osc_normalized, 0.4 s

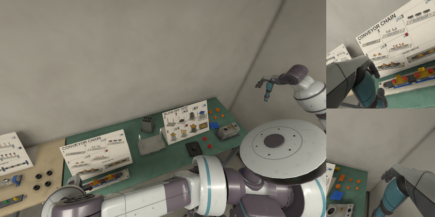R 667 -277 1340, 0 0 -100, 100 0 0, 119, tips 21 -14 152, 30 130 154, 6 130 155. L 78 885 982, 1 1 -100, -78 -63 -1, 20, tips 24 -30 133, 25 -86 135, 9 -54 92. Base. Camera -167 371 2012, 68 3 -73, 6 -100 1

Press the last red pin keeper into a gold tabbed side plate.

[0.000, 0.000, 0.000, 0.000, 0.000, 0.000, -1.00, 0.000, 0.000, 0.000, 0.000, 0.000, 0.000, 0.000, 0.000, 0.000, -0.036, 0.000, 0.022, 0.000, 0.000, 0.000, 0.67, 0.000, 0.000, 0.000, 0.000, 0.000, 0.000, 0.000, 0.000, 0.000, 0.000, 0.000, 0.000]
